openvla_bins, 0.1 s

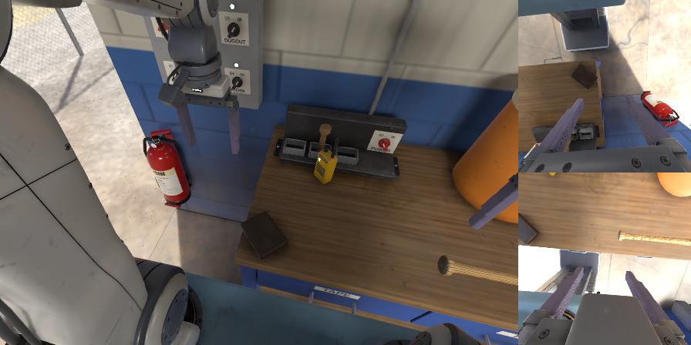R 392 85 396, 0 66 75, 97 17 -15, 80. L -91 -58 499, 0 66 75, -97 -17 15, 80. Camera 1569, 0 -66 -75

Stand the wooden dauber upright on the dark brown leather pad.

127 127 129 128 128 128 255 128 128 128 128 128 128 255
